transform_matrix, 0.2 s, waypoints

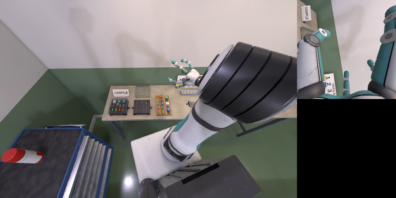R 450 -195 1291, 92 34 -20, 38 -89 24, 134, tips 0 -75 147, 112 -37 129, 44 60 147, -44 60 147, -112 -37 129. Base. Camera 9 162 1723, 55 -19 -81, -33 -94 0
matrix: 0.093 0.378 0.921 0.450 0.297 -0.894 0.336 -0.195 0.950 0.243 -0.195 1.291; gripper: 0.134; thumb: 0.000 -0.075 0.147; index: 0.112 -0.037 0.129; middle: 0.044 0.060 0.147; ring: -0.044 0.060 0.147; little: -0.112 -0.037 0.129
base: 0.000 0.000 0.000

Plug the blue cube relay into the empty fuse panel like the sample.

matrix: 0.223 0.403 0.887 0.448 0.239 -0.905 0.351 -0.184 0.945 0.134 -0.298 1.261; gripper: 0.118; thumb: 0.000 -0.070 0.147; middle: 0.037 0.051 0.147; ring: -0.037 0.051 0.147
